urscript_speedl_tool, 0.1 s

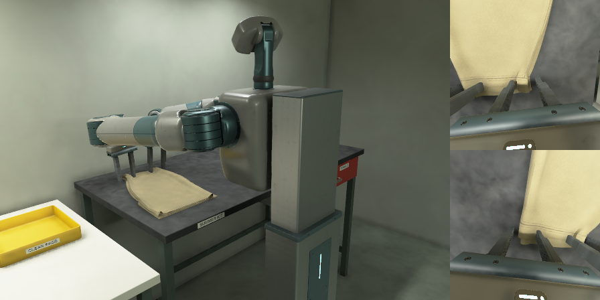R -344 556 1674, -5 100 -4, -71 -7 -70, 61. L -464 556 1562, 5 100 6, -71 8 -70, 58. Base. Camera 1432, 0 27 96, 100 2 0

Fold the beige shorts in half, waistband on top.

speedl(in_tool([-0.004, 0.009, 0.001, 0.00, 0.00, 0.00]), a=5) # right
rq_move(152) # right
speedl(in_tool([-0.004, -0.013, 0.001, 0.04, -0.08, 0.01]), a=5) # left
rq_move(156) # left
set_base([0.000, 0.000, 0.00])
